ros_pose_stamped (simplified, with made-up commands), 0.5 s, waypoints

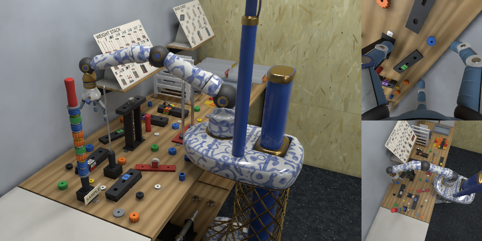R 655 180 202, 1 0 -100, 100 4 1, 120, tips 0 -68 146, 59 33 147, -59 34 147. Base. Camera -392 1320 955, 40 -79 -46, -89 -45 0
pose: {position: {x: 0.6548, y: 0.1796, z: 0.2018}, orientation: {x: 0.694, y: 0.720, z: 0.002, w: 0.003}}
gripper: {position: 0.1202}
thumb: {thumb_x: 0.0000, thumb_y: -0.0683, thumb_z: 0.1464}
index: {index_x: 0.0591, index_y: 0.0335, index_z: 0.1470}
middle: {middle_x: -0.0591, middle_y: 0.0337, middle_z: 0.1468}
base: {forward: 0.0000, left: 0.0000, turn_left: 0.000}

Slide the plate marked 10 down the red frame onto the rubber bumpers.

pose: {position: {x: 0.6122, y: 0.2829, z: 0.0864}, orientation: {x: 0.691, y: 0.723, z: 0.000, w: 0.004}}
gripper: {position: 0.1206}
thumb: {thumb_x: 0.0000, thumb_y: -0.0684, thumb_z: 0.1463}
index: {index_x: 0.0594, index_y: 0.0336, index_z: 0.1470}
middle: {middle_x: -0.0594, middle_y: 0.0338, middle_z: 0.1468}
base: {forward: 0.0000, left: -0.0002, turn_left: 0.000}
